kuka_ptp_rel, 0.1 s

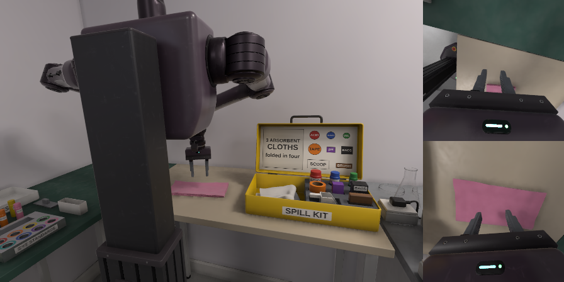R joints 80 7 -107 89 -71 -10 156, 399 29 85, 0 0 -100, -27 96 0, 54. L joints 99 70 -123 124 -68 -11 54, 348 291 132, 0 1 -100, 100 6 0, 30. Torso joints 820. Base. Camera -511 -298 450, 94 27 -22, 27 -96 -5

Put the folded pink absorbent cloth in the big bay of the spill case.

R: PTP_REL {A1 -1.49, A2 -1.66, A3 -0.12, A4 -3.17, A5 0.47, A6 -0.49, A7 1.77}
